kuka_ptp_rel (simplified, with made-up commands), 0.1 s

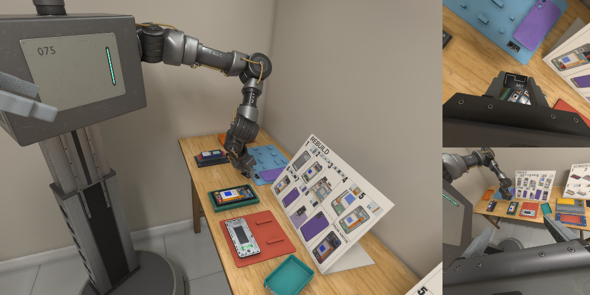R joints 81 60 -34 140 -65 30 -68, 368 -167 590, 10 81 -57, 99 -14 -3, 110. L joints 72 52 -126 109 -67 -43 55, 346 485 87, 7 44 -90, 99 -15 0, 47. Torso joints 915. Base. Camera 805 -266 719, -54 67 -51, 77 64 2

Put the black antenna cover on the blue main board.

R: PTP_REL {A1 -0.18, A2 0.04, A3 -0.03, A4 0.11, A5 0.07, A6 -0.14, A7 -0.06}
L: PTP_REL {A1 -0.29, A2 -1.38, A3 -0.03, A4 0.17, A5 0.62, A6 -1.47, A7 -2.80}
L: GRIP(42.1)
SET_torso({t1 1.2})
